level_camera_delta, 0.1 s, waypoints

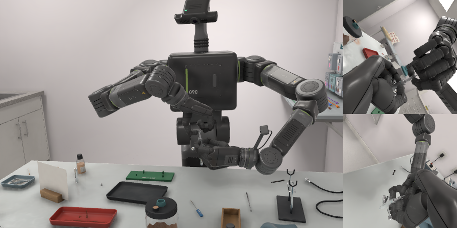R 79 303 929, 10 99 6, 96 -11 27, 6, tips 17 32 106, 18 63 108, 6 43 74, -10 40 66, -21 39 60. L 69 325 939, -70 -21 68, 70 -2 72, 0, tips 18 -36 106, 19 -55 108, 7 -45 62, -11 -43 55, -23 -42 51. Base. Camera 502, -1 24 97, 100 4 0

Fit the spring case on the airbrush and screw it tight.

R501499501499467499499t500500500i499500500m500500500r500501499l500500500 L501500500t502481489i505520482m500500499r501500500l501500499 B500500500
